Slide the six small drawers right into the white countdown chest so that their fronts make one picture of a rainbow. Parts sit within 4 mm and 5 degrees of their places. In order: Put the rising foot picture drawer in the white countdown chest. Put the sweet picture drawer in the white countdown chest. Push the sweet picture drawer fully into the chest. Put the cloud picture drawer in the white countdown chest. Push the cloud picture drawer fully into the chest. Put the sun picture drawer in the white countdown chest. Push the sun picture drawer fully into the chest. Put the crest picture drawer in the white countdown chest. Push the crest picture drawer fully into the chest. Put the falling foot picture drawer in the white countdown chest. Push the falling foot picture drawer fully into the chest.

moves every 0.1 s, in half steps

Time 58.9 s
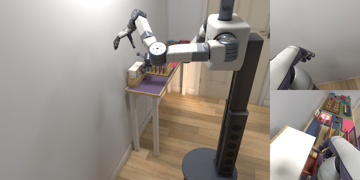C532 R506730707465592515539500592036t515512624i515581626m507545563r490542556l478541551e591677650 L476627586500600500599500487096t515512623i521394624m504394625r487393622l472396602e524612510

R507502496t500489500i500512500m500499505r500500503l500499501
R523502487t500491500i500509500m500498507r500499503l501498505
R537504476t500495500m500499509r500499507l500499504
R537504460m500500506l500499503
R526502448m500501504r500500504l501499505
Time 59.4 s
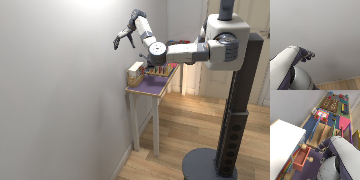C532 R512731701465592515539500592050t515502624i515591626m507543572r490540563l478539555e598681648 L476627586500600500599500487096t515512623i521394624m504394625r487393622l472396602e524612510

R502500448r500500502
R483500454r500500502e489504485
R464502477m500500501r500500502
R458502503
R459500517
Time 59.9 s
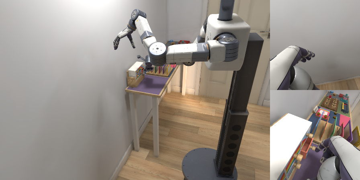C532 R506731695465592515540500592050t515502624i515591626m507544574r490540566l479539559e595681645 L476627586500600500599500487096t515512623i521394624m504394625r487393622l472396602e524612510

R467500514
R481500506
hold
Ri500499500
hold
Ri501499500
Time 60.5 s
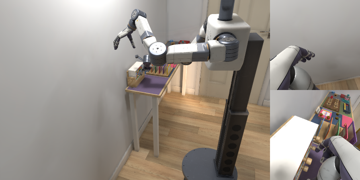C532 R503731696465592515540500592050t515502624i515591626m507544574r490540566l479539559e590679645 L476627586500600500599500487096t515512623i521394624m504394625r487393622l472396602e524612510

R510500497
R528498489
R554490478
R574476469
R585462463e592524503
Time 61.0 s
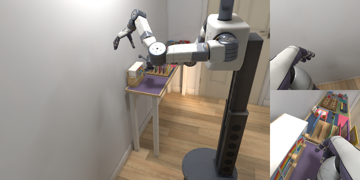C532 R512729692465592515540500592050t515502624i515590626m507544574r490540566l479539559e601683645 L476628586500600500599500487096t515512623i521394624m504394625r487393622l472396602e524612510

R583450464
R571450471
R552460477
R532476487501500497500
R515490494
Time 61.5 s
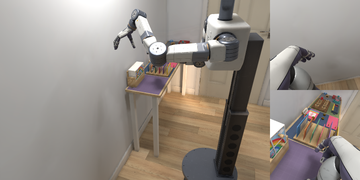C532 R528719686465592515539500592050t515502624i515590626m507544574r490540566l479539559e617686645 L476627586500600500599500487096t515512623i521394624m504394625r487393622l472396602e524612510

hold
hold
hold
hold
hold
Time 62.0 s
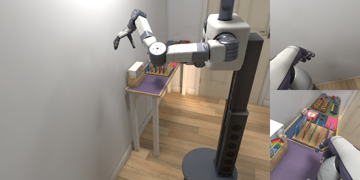C532 R528719686466593515539499592050t515502624i515590626m507544574r490540566l479539559e617686645 L476627586500600500599500487096t515512623i521394624m504394625r487393622l472396602e524612510

hold
hold
hold
hold
hold
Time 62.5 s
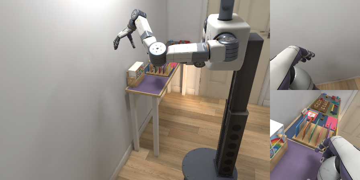C532 R528719686466593515539499592050t515502624i515590626m507544574r490540566l479539559e617686645 L476627586500600500599500487096t515512623i521394624m504394625r487393622l472396602e524612510

done
